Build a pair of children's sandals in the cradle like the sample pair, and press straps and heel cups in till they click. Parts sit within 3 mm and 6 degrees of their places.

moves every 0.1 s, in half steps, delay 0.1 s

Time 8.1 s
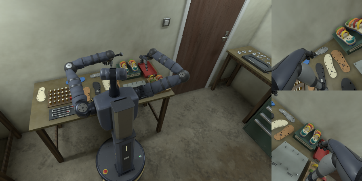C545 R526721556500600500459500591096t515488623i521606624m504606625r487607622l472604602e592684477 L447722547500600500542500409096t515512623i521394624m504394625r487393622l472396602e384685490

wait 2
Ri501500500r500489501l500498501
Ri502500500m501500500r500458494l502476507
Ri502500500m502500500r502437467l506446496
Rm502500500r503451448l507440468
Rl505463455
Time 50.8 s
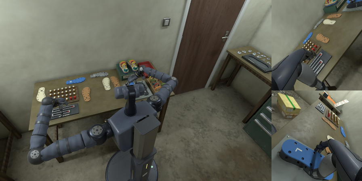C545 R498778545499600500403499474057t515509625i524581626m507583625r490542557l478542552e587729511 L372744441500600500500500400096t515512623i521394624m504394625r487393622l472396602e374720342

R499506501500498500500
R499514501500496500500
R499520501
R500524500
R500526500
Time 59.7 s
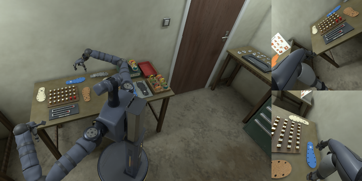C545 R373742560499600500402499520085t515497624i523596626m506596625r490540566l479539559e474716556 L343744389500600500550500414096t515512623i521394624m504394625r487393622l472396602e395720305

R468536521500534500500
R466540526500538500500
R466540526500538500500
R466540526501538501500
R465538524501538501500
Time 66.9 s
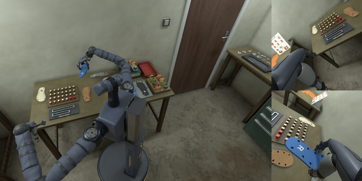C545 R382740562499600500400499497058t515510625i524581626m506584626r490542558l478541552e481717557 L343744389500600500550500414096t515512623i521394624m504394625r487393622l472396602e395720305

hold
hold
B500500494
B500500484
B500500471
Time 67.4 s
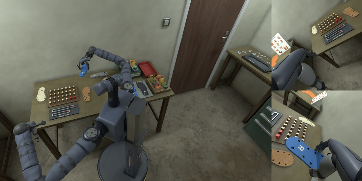C545 R385740564499600500400499499057t514511624i523581625m506584626r490542558l478541552e483717557 L342744391500600500549500413096t515512623i521394624m504394625r487393622l472396602e393720306

R503500503 L501500504 B500500460
Rt501507500i500497500m500496499 B500500450
R504500501 B500500442
B500500434
L501498501 B500500428
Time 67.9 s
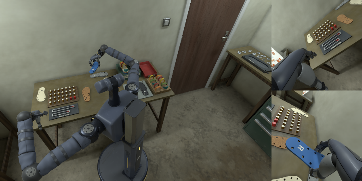C545 R415740580499600500402499518056t515511624i523581625m506584625r490542558l478541552e511717554 L340745419500600500531500405096t515512623i521394624m504394625r487393622l472396602e374720325

B500500424
R501500501 B500500421
L500500500 B500500420
R501498499 B500500420
L500500500 B500500423
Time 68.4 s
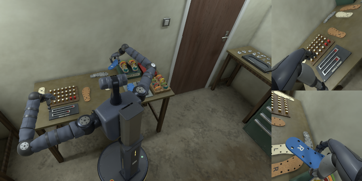C545 R465740592499600500411499545056t515511624i523581625m506584625r490542558l478541552e549717540 L347744460500600500503500400096t515512623i521394624m504394625r487393622l472396602e352720360

B500500427
B500500434
B500500441
B500500450
R497500500 B500500459
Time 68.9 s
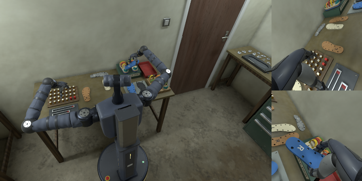C545 R507740591499600501424499565056t515511624i523581625m506584625r490542558l478541552e576717520 L361744490500600500479500402096t515512623i521394624m504394625r487393622l472396602e342720393

R497500500501500499500 L497500497 B500500470
L497500497 B500500482
R496498499
L497500497
hold
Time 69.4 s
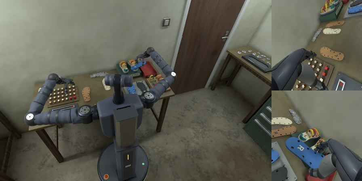C545 R517740589500600501428499570056t515511624i523581625m506584625r490542558l478541552e582717515 L365744497500600500473500404096t515512623i521394624m504394625r487393622l472396602e341720401

hold
hold
hold
R501502496500496500500
R501506493500492500500
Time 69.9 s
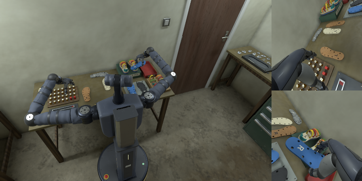C545 R517740589500600501427499569056t515511624i523581625m506584625r490542558l478541552e582717515 L365744497500600500473500404096t515512623i521394624m504394625r487393622l472396602e341720400

R504510487500488500500
R507514482500484500500
R508518475500478500500
R510522470500472500500
R510526467500466500500
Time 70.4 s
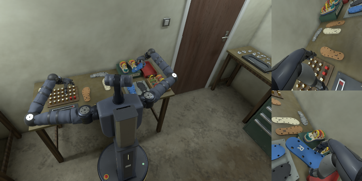C545 R518744584500600501416499555056t515511624i523581625m506584625r490542558l478541552e585720512 L365744497500600500473500404096t515512623i521394624m504394625r487393622l472396602e341720400

R513528465499464501500
R511528463499464501500
R513528462500464500500
R511528460500464500500
R511530463499464499500
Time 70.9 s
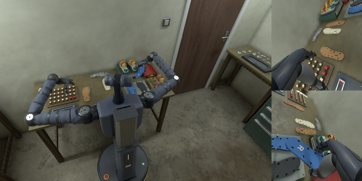C545 R521752574499600501403499524056t515511624i523581625m506584625r490542558l478541552e589723508 L365744497500600500473500404096t515512623i521394624m504394625r487393622l472396602e341720400

R511530463499462499500
R511530463499462501500
R513532462499464501500
R513534462500464500500
R511538463500464500500t502507500
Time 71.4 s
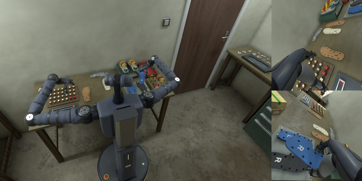C545 R525760564498600501400499490056t515511624i523581625m506584625r490542558l478541552e592726505 L365744497500600500473500404096t515512623i521394624m504394625r487393622l472396602e341720400

R510540465499466499500e504502496
R510540470499468499500
R508538475500472500500
R507540479500478500500
R504540484499484499500t499507500
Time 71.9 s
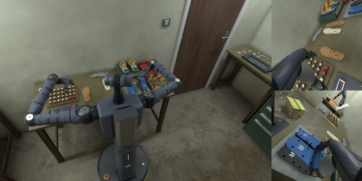C545 R527771556499600500407499464056t516511624i523581625m506584625r490542558l478541552e593728504 L365744497500600500473500404096t515512623i521394624m504394625r487393622l472396602e341720400

R503536492499490499500
R500532497
R500520500500498500500
hold
hold
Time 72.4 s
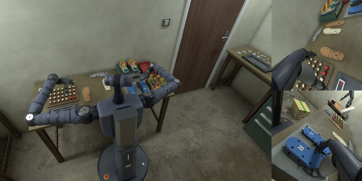C545 R527778555499600499409499459056t515511625i523581625m506584625r490542558l478541552e592729504 L365744497500600500473500404096t515512623i521394624m504394625r487393622l472396602e341720400

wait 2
R499506501
R500512503
R500520503
R500524500
R500526500500498500500
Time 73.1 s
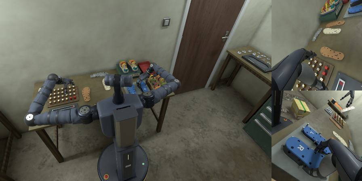C545 R527781555499600499409499459056t515511625i523581625m506584625r490542558l478541552e592730505 L365744497500600500473500404096t515512623i521394624m504394625r487393622l472396602e341720400

R500524500
R500520500
R500516500
hold
hold
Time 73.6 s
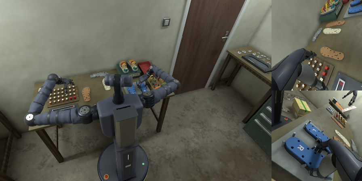C545 R527786555499600499409499458056t515511625i523581625m506584625r490542558l478541552e591732505 L365744497500600500473500404096t515512623i521394624m504394625r487393622l472396602e341720400

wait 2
Li501500500r500508501l500501501
Li502500500m501500500r500538496l502520507
Li502500500m502500500r502562471l505552498
Lr502552450l507562471
Rt499507499 Lr503524452l505539452
